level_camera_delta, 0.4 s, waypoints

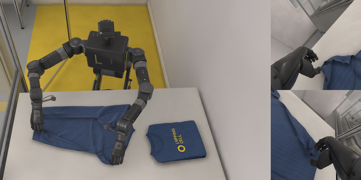R -471 1601 1026, 0 100 -1, 11 -1 -99, 40, tips 15 20 124, 21 75 125, 4 75 125, -13 75 122, -28 77 109. L -1 1604 818, -3 99 -12, 23 13 96, 27, tips 15 -27 124, 21 -69 125, 4 -70 125, -12 -70 122, -27 -72 109. Base. Camera 2465, 6 76 65, 100 -8 0

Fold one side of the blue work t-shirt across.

R503536497501500500500t500500500i500500500m500500500r500500500l500500500 L499541497504484499503t500503500i500499500m500501500r500500500l500500500 B500500500
